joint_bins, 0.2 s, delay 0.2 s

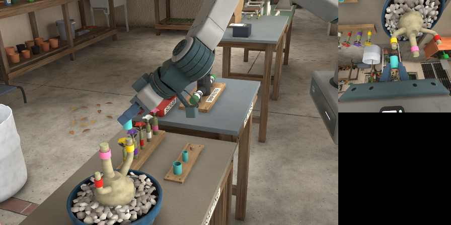R joints -10 55 44 88 78 -58 -70, 677 335 264, 73 -10 -67, 14 99 0, 21. Torso joints 606. Base. Camera 436 1054 620, 17 -89 -42, -98 -17 -4

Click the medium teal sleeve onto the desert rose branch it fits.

128 129 128 127 128 128 128 0 128 128 128 128
